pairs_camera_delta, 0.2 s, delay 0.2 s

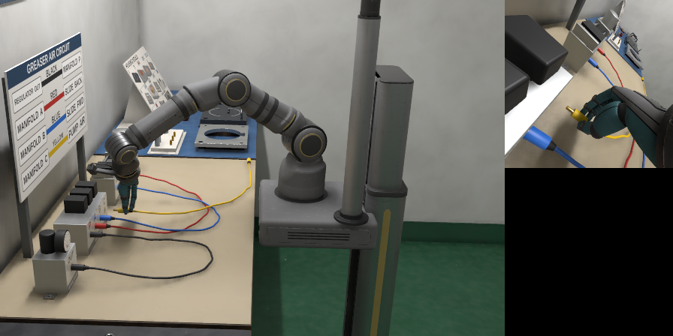R -334 109 1631, -9 97 24, 13 -22 97, 7, tips 13 29 104, 20 50 105, 6 49 105. Base. Camera 1558, 3 -93 -35

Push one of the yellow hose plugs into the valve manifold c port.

position x=-2 y=-1 z=+0 rotation rx=-0.9 ry=+1.0 rz=+0.3 grip=-7 thumb thumb_x=+1 thumb_y=+14 thumb_z=-5 index index_x=-2 index_y=-7 index_z=-2 middle middle_x=-1 middle_y=-7 middle_z=-3 | base forward=+0 left=+0 turn_left=+0.0
